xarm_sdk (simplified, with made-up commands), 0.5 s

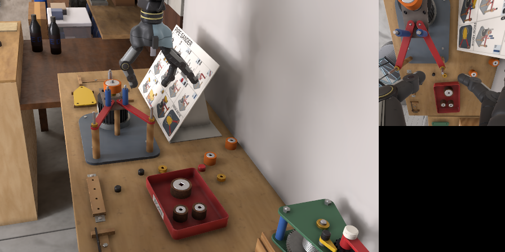R 647 -191 1080, 0 0 -100, 74 -67 0, 68, tips 0 -47 173, 30 124 157, 0 44 175, -30 124 157. Camera -220 -833 1572, 75 43 -51, 53 -84 7
arm.set_servo_cartesian([647.5, -191.0, 1080.4, -179.8, -0.1, 47.7])
arm.set_gripper_position(378)
arm.move_thumb(0.0, -46.8, 173.0)
arm.move_index(30.3, 124.3, 156.9)
arm.move_middle(0.0, 44.3, 175.5)
arm.move_ring(-30.3, 124.2, 157.1)

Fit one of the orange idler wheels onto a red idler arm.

arm.set_servo_cartesian([674.1, -305.7, 1004.3, -180.4, 0.3, 32.7])
arm.set_gripper_position(379)
arm.move_thumb(0.0, -47.2, 172.8)
arm.move_index(30.3, 124.5, 156.7)
arm.move_middle(0.0, 44.4, 175.4)
arm.move_ring(-30.3, 123.6, 157.6)
